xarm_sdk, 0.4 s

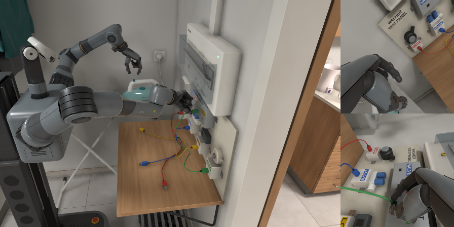R 680 -27 270, 71 -7 -70, 25 95 17, 0, tips 17 34 123, 24 57 124, 6 44 73, -13 40 65. L 440 360 316, -4 7 -100, -100 -3 4, 18, tips 16 -23 124, 26 -71 125, 6 -43 75, -13 -40 67. Base. Camera 420 -981 815, 15 85 -50, 99 -16 3
right.set_servo_cartesian([679.6, -27.3, 269.8, 166.5, 44.2, 155.8])
right.set_gripper_position(1)
right.move_thumb(16.8, 33.9, 123.1)
right.move_index(24.4, 57.0, 124.4)
right.move_middle(5.6, 43.9, 72.6)
right.move_ring(-13.2, 40.3, 64.6)
left.set_servo_cartesian([439.8, 360.0, 316.4, 177.8, 4.0, -88.6])
left.set_gripper_position(159)
left.move_thumb(16.3, -22.6, 123.8)
left.move_index(25.7, -70.6, 124.7)
left.move_middle(5.6, -43.5, 75.1)
left.move_ring(-13.1, -40.2, 66.7)
base.move(0.0, 0.0, 0.0)

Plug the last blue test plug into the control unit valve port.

right.set_gripper_position(100)
right.move_thumb(16.8, 27.2, 124.0)
right.move_index(25.2, 65.2, 125.4)
right.move_middle(5.6, 43.9, 75.1)
right.move_ring(-13.2, 40.3, 65.9)
left.set_servo_cartesian([439.5, 360.0, 316.5, 177.8, 4.0, -88.6])
left.set_gripper_position(160)
left.move_thumb(15.9, -23.0, 123.3)
left.move_index(25.9, -71.1, 124.7)
left.move_middle(5.6, -43.5, 74.6)
left.move_ring(-13.3, -40.2, 66.1)
base.move(0.2, 0.0, 0.0)
